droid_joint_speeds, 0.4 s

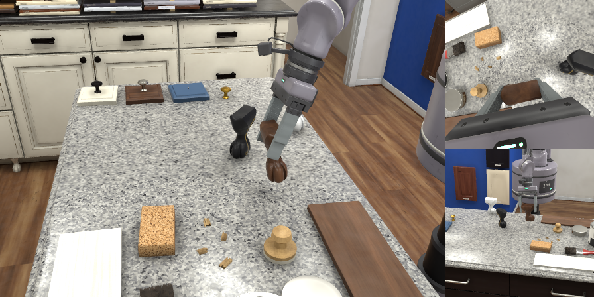R joints 47 47 104 36 13 -39, 432 -383 116, 33 -18 -93, -72 -68 -13, 76. Torso joints 313. Camera 1124 -30 563, -71 -48 -51, -57 82 2

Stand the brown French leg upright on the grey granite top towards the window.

[0.03, -0.23, 0.60, 0.59, -0.66, 0.27, 0.33, 0.000]
